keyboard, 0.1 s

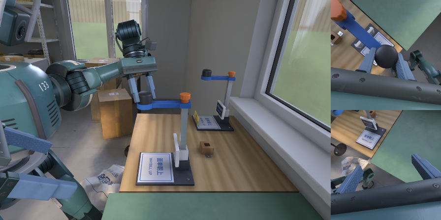R -162 195 226, 54 67 51, 68 3 -74, 110. L -56 199 552, 27 88 -38, -85 3 -53, 44. Base. Camera 478, 2 40 92, 100 -4 0

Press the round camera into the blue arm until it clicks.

L> d1 r7 x10
